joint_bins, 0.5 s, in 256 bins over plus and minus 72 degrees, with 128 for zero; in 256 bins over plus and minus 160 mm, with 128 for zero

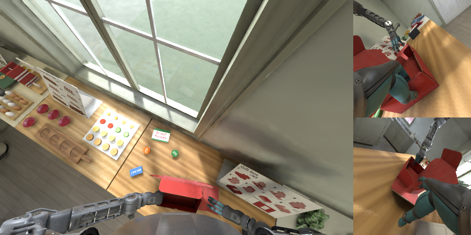R joints -29 69 -75 99 -124 -34 119, -32 -283 76, 23 7 -97, 28 95 13, 96, tips 24 6 127, 26 143 97, 4 136 116, -18 145 97. L joints -10 53 -80 103 -24 -4 5, 28 111 51, 19 -16 -97, 14 98 -13, 0, tips 15 -33 123, 17 -52 125, 7 -45 63, -10 -43 55. Torso joints 675. Base. Head 0 69. Camera 216 0 963, 36 0 -93, 0 -100 0

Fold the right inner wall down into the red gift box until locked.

132 115 129 114 131 132 127 254 130 128 128 128 128 128 128 128 128 128 128 128 128 128 128 128 128 128 128 0 128 128 128 128 128 128 128 128 128 128 128 128 128 128 128 128 128 128
